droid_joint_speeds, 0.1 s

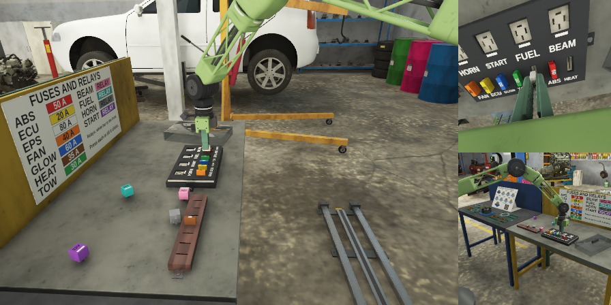R joints 16 68 70 0 42 -39, 1020 -274 59, -1 1 -100, 39 -92 -1, 8. Torso joints 816. Base. Camera 484 572 510, 42 -81 -42, -89 -45 -2

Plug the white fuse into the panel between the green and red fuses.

[0.00, 0.02, 0.00, 0.00, -0.03, 0.00, 1.00, 0.000, 0.000, 0.000, 0.00]
